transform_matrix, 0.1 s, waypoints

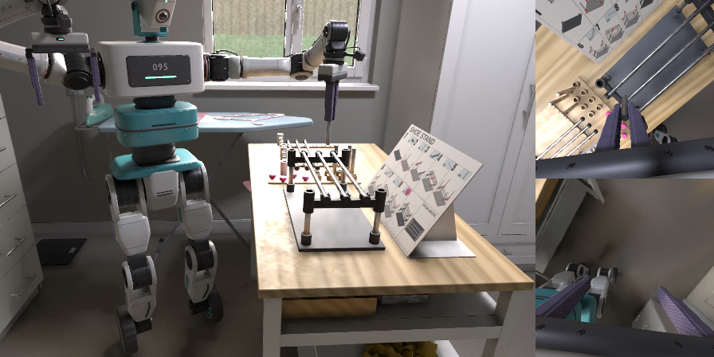R 259 -279 366, 0 0 -100, 0 -100 0, 128. L 457 459 287, 0 0 -100, 50 -87 0, 14. Base. Camera 1437 -327 553, -81 46 -36, 49 87 2
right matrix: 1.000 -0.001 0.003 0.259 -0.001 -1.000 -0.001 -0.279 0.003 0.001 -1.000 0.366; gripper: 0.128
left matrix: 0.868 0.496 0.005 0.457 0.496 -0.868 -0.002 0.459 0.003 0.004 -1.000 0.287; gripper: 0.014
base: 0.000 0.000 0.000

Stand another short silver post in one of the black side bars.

right matrix: 1.000 -0.001 0.001 0.260 -0.001 -1.000 0.000 -0.279 0.001 0.000 -1.000 0.365
left matrix: 0.868 0.496 0.003 0.459 0.496 -0.868 -0.003 0.458 0.001 0.004 -1.000 0.287; gripper: 0.000
base: 0.056 -0.008 -0.303
